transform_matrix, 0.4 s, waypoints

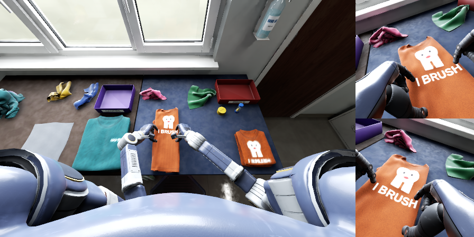R 406 6 36, 0 39 -92, 100 1 0, 41, tips 15 9 124, 15 85 125, 6 44 74, -10 40 66, -21 40 59. L 404 135 35, 0 -39 -92, -100 -1 0, 41, tips 15 -9 125, 15 -85 126, 7 -43 74, -10 -41 66, -21 -39 59. Base. Head 0 60. Camera 98 0 776, 50 0 -87, 0 -100 0
right matrix: -0.005 1.000 -0.003 0.406 0.920 0.005 0.391 0.006 0.391 -0.001 -0.920 0.036; gripper: 0.041; thumb: 0.015 0.009 0.124; index: 0.015 0.085 0.125; middle: 0.006 0.044 0.074; ring: -0.010 0.040 0.066; little: -0.021 0.040 0.059
left matrix: 0.007 -1.000 0.002 0.404 -0.922 -0.007 -0.387 0.135 0.387 0.001 -0.922 0.035; gripper: 0.041; thumb: 0.015 -0.009 0.125; index: 0.015 -0.085 0.126; middle: 0.007 -0.043 0.074; ring: -0.010 -0.041 0.066; little: -0.021 -0.039 0.059
base: 0.000 0.000 0.000
head: 0.001 1.051

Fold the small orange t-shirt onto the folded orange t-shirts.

right matrix: -0.004 1.000 -0.003 0.405 0.920 0.005 0.391 0.007 0.391 -0.001 -0.920 0.021; thumb: 0.015 0.008 0.124
left matrix: 0.007 -1.000 0.002 0.404 -0.922 -0.007 -0.387 0.134 0.387 0.001 -0.922 0.022; thumb: 0.015 -0.008 0.125; middle: 0.007 -0.043 0.073
